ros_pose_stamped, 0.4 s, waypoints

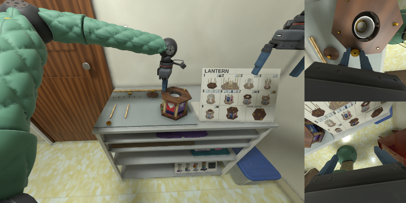R 561 -356 321, 0 0 -100, 0 -100 0, 110. L 687 27 159, 1 0 -100, -98 17 -1, 29. Base. Camera 147 11 447, 80 13 -59, 16 -99 0
right_pose: {position: {x: 0.5609, y: -0.3560, z: 0.3206}, orientation: {x: 1.000, y: 0.000, z: -0.001, w: 0.000}}
right_gripper: {position: 0.1100}
left_pose: {position: {x: 0.6870, y: 0.0268, z: 0.1591}, orientation: {x: -0.643, y: 0.766, z: -0.001, w: 0.002}}
left_gripper: {position: 0.0285}
base: {forward: 0.0000, left: 0.0000, turn_left: 0.000}

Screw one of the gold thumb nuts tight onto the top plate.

right_pose: {position: {x: 0.5609, y: -0.3559, z: 0.3206}, orientation: {x: 1.000, y: 0.000, z: -0.001, w: 0.000}}
left_pose: {position: {x: 0.6876, y: 0.0271, z: 0.1590}, orientation: {x: -0.431, y: 0.902, z: -0.002, w: 0.000}}
left_gripper: {position: 0.0247}
